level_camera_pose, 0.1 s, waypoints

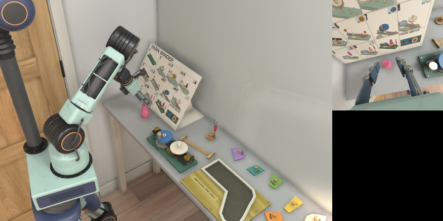R -109 1060 1374, 38 87 30, 61 0 -79, 58. Base. Camera 1176, 0 63 77, 100 0 0
R473765594538587530561500421058 B500500500

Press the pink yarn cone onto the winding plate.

R472766595539587531562500422058
